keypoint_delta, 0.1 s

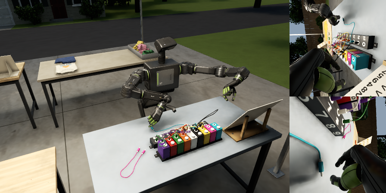R 6 885 1161, -62 78 9, -15 0 -99, 13, tips 15 27 124, 15 66 126, 6 44 74, -10 40 66, -21 39 60. L 564 695 1168, -6 70 -71, 100 0 -8, 13, tips 15 -27 124, 16 -66 126, 7 -44 74, -10 -40 66, -21 -39 59. Base. Camera 935, -2 49 87, 100 4 0

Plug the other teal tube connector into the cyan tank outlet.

R496496491518507512512507523t500500500i500500500m500499499r500500500l500500500 L500500500504499500495499500t500499500i500500500m500500500r500500500l500500500 B500500500
